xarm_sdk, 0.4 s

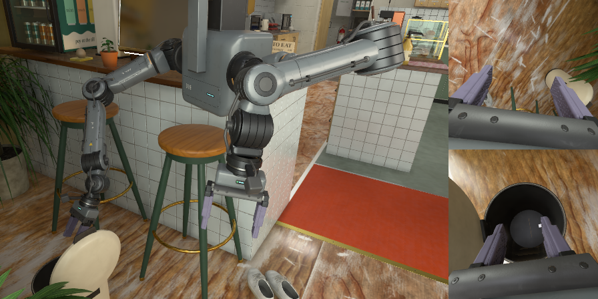R 547 -117 489, 55 12 -82, 21 -98 0, 56. L 366 510 860, 17 1 -98, 74 -66 12, 94. Base. Camera 725 903 1268, -59 -70 -41, -78 63 5
right.set_servo_cartesian([546.9, -117.2, 489.5, -179.9, -34.5, 11.8])
right.set_gripper_position(504)
left.set_servo_cartesian([365.9, 509.5, 859.9, 172.9, -7.1, 48.9])
left.set_gripper_position(850)
base.move(0.0, 0.0, 0.0)

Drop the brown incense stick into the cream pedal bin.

right.set_servo_cartesian([545.6, -117.7, 494.3, -179.8, -34.3, 11.8])
left.set_servo_cartesian([365.5, 509.7, 860.0, 172.9, -7.1, 48.9])
base.move(-0.1, -0.1, 0.0)
